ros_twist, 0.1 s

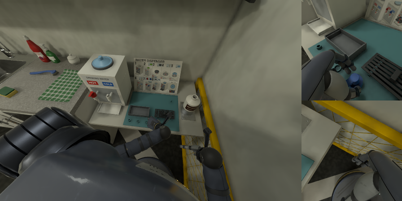R 326 -104 121, 6 58 -81, 36 -77 -53, 96, tips 15 -12 123, 21 106 124, 4 106 125, -13 107 122, -28 104 102. L 422 152 46, 47 -4 -88, -6 -100 1, 36, tips 15 -22 124, 24 -72 125, 6 -72 125, -9 -40 66, -22 -39 59. Base. Head 28 54. Camera 115 35 763, 52 28 -81, 47 -88 0

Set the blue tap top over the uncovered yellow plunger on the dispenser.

right_twist: {linear: {x: 0.000, y: 0.000, z: 0.000}, angular: {x: 0.00, y: 0.00, z: 0.00}}
right_gripper: {position: 0.096}
right_thumb: {thumb_x: 0.000, thumb_y: 0.000, thumb_z: 0.000}
right_index: {index_x: 0.000, index_y: 0.000, index_z: 0.000}
right_middle: {middle_x: 0.000, middle_y: 0.000, middle_z: 0.000}
right_ring: {ring_x: 0.000, ring_y: 0.000, ring_z: 0.000}
right_little: {little_x: 0.000, little_y: 0.000, little_z: 0.000}
left_twist: {linear: {x: 0.001, y: -0.002, z: -0.008}, angular: {x: 0.00, y: 0.00, z: 0.00}}
left_gripper: {position: 0.035}
left_thumb: {thumb_x: 0.000, thumb_y: 0.000, thumb_z: 0.000}
left_index: {index_x: 0.000, index_y: 0.000, index_z: 0.000}
left_middle: {middle_x: 0.000, middle_y: 0.000, middle_z: 0.000}
left_ring: {ring_x: 0.000, ring_y: 0.000, ring_z: 0.000}
left_little: {little_x: 0.000, little_y: 0.000, little_z: 0.000}
cmd_vel: {linear: {x: 0.000, y: 0.000}, angular: {z: 0.00}}
head: {pan: 0.00, tilt: 0.00}
